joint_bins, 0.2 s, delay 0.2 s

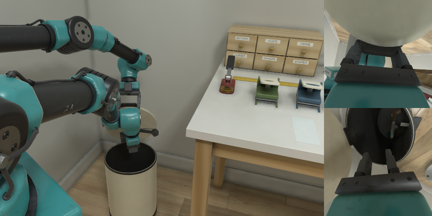R joints -29 114 36 -27 21 83, 664 271 439, 23 28 -93, -47 -81 -36, 37. L joints 15 87 33 0 84 36, 708 338 598, -39 -42 -82, 73 -68 0, 75. Camera -6 -573 1192, 63 62 -47, 71 -71 1

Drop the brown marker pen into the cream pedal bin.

129 124 137 127 125 129 102 128 128 128 128 128 128 181
